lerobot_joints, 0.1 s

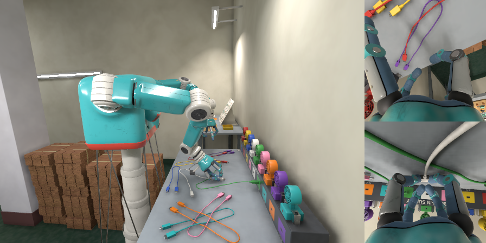R joints 86 4 -123 91 38 -74 93, 442 -39 18, 69 -12 -71, 57 69 44, 13, tips 0 -18 121, 16 0 121, 0 8 117, -8 0 116. L joints 78 67 -96 107 87 -63 64, 426 306 120, 0 0 -100, -99 -14 0, 26, tips 0 20 111, 96 0 108, 0 -20 111, -96 0 109. Torso joints 519. Base. Camera 318 -886 465, -6 98 -19, 100 5 -5
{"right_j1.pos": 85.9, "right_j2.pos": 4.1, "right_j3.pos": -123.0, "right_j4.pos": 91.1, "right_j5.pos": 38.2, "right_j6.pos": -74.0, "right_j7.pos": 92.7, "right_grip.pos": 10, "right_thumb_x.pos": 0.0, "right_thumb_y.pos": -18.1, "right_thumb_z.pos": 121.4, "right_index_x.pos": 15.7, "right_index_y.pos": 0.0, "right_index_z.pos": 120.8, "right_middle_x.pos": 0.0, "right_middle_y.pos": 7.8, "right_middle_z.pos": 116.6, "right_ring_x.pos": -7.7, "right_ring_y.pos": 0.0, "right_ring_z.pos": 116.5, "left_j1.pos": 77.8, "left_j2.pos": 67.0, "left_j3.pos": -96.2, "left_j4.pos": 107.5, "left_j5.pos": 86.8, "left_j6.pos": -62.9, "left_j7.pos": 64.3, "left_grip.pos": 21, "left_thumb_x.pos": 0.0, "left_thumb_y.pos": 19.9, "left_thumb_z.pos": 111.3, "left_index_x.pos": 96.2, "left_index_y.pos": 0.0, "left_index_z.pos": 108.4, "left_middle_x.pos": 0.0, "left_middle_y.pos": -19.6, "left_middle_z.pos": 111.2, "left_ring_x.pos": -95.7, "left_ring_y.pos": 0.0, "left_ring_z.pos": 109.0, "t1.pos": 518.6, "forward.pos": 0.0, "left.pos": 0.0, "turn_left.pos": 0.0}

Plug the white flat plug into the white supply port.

{"right_j1.pos": 86.0, "right_j2.pos": 4.2, "right_j3.pos": -123.0, "right_j4.pos": 91.1, "right_j5.pos": 38.3, "right_j6.pos": -73.9, "right_j7.pos": 92.5, "right_grip.pos": 0, "right_thumb_x.pos": 0.0, "right_thumb_y.pos": 12.9, "right_thumb_z.pos": 95.3, "right_index_x.pos": -23.3, "right_index_y.pos": 0.0, "right_index_z.pos": 80.8, "right_middle_x.pos": 0.0, "right_middle_y.pos": -22.6, "right_middle_z.pos": 84.6, "right_ring_x.pos": 22.4, "right_ring_y.pos": 0.0, "right_ring_z.pos": 84.8, "left_j1.pos": 77.8, "left_j2.pos": 66.9, "left_j3.pos": -96.2, "left_j4.pos": 107.4, "left_j5.pos": 86.9, "left_j6.pos": -63.0, "left_j7.pos": 64.3, "left_grip.pos": 21, "left_thumb_x.pos": 0.0, "left_thumb_y.pos": 19.8, "left_thumb_z.pos": 111.3, "left_index_x.pos": 96.3, "left_index_y.pos": 0.0, "left_index_z.pos": 108.3, "left_middle_x.pos": 0.0, "left_middle_y.pos": -20.3, "left_middle_z.pos": 110.9, "left_ring_x.pos": -96.3, "left_ring_y.pos": 0.0, "left_ring_z.pos": 108.9, "t1.pos": 518.5, "forward.pos": -0.1, "left.pos": 0.0, "turn_left.pos": 0.0}
